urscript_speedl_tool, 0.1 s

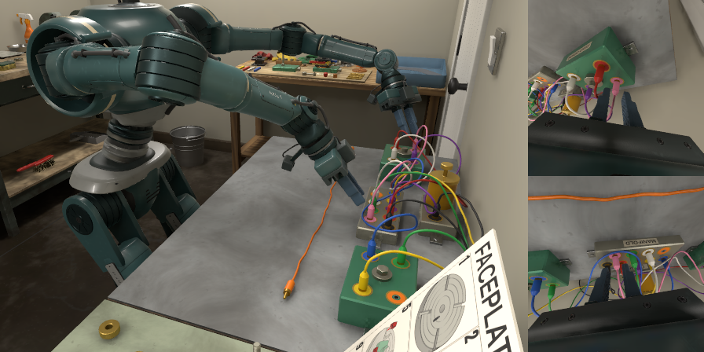R 190 402 737, 61 79 -9, 15 0 99, 22. L 403 382 1073, 27 79 -55, 90 0 43, 22. Base. Camera 484, 0 44 90, 100 0 0

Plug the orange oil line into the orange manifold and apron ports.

speedl(in_tool([0.017, -0.033, -0.187, 0.10, 0.52, -0.63]), a=5) # right
rq_move(203) # right
speedl(in_tool([0.004, -0.014, -0.187, -0.08, 0.63, 0.40]), a=5) # left
rq_move(204) # left
set_base([0.000, 0.000, 0.00])
